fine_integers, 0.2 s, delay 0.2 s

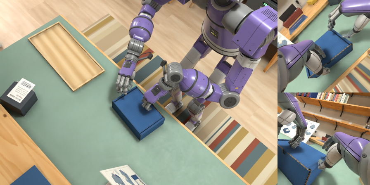R 487 -97 829, 48 47 -74, 74 23 63, 44, tips 16 20 121, 21 79 125, 4 79 125, -13 80 122. L 432 20 824, -13 3 -99, -97 18 14, 40, tips 15 -19 125, 21 -74 125, 4 -74 125, -13 -75 121. Base. Camera 1036 451 2167, -38 -33 -87, -74 67 7
48733,-9668,82899,15224,23392,10612,4394,1604,2006,12067,2113,7910,12541,369,7890,12523,-1275,7987,12190,43185,2035,82402,19536,-23455,-1620,3967,1501,-1943,12454,2067,-7400,12545,391,-7419,12535,-1275,-7490,12147,0,0,0

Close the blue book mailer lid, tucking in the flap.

48268,-10806,85150,16234,23481,9123,6100,1514,347,12174,2110,7931,12543,375,7864,12521,-1272,8007,12193,43234,1971,87585,19538,-23460,-1616,3975,1465,-1903,12457,2035,-7416,12552,402,-7392,12472,-1272,-7496,12143,14,-4,3
